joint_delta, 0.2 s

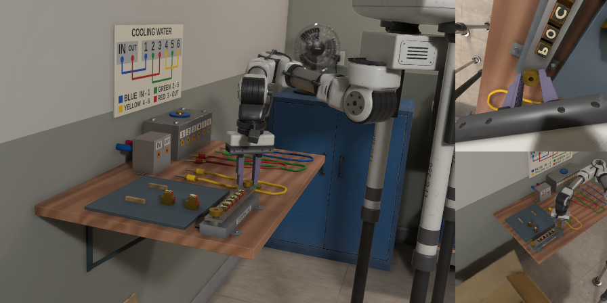R joints 65 97 -88 140 -84 86 159, 552 28 60, 0 0 -100, 99 10 0, 28. Torso joints 660. Base. Camera 847 1292 470, -18 -95 -25, -98 17 6

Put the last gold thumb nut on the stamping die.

R499501498502499498512515 B500500500
